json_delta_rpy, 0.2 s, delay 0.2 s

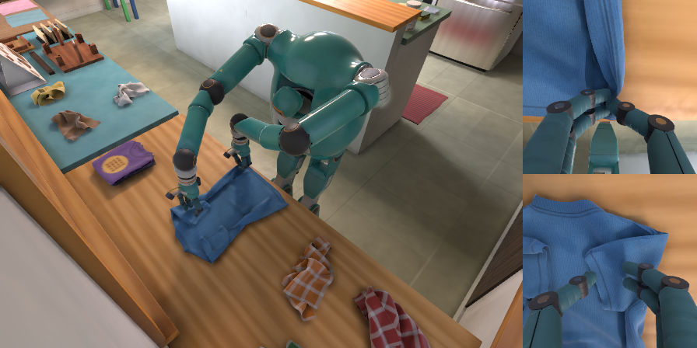R 609 -35 827, 12 4 -99, 1 -100 -4, 32, tips 0 -25 146, 12 24 147, -12 24 147. L 322 -91 809, 0 -6 -100, -1 -100 6, 0, tips 0 4 141, 12 -7 144, -12 -7 145. Base. Camera 885 624 1761, -46 -48 -74, -72 69 0

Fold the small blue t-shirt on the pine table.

{"left": {"position": {"x": 0.3, "y": 8.0, "z": 6.3}, "rotation": {"roll": -3.5, "pitch": 0.1, "yaw": 0.0}, "thumb": {"thumb_x": 0.0, "thumb_y": -1.3, "thumb_z": -0.4}}}
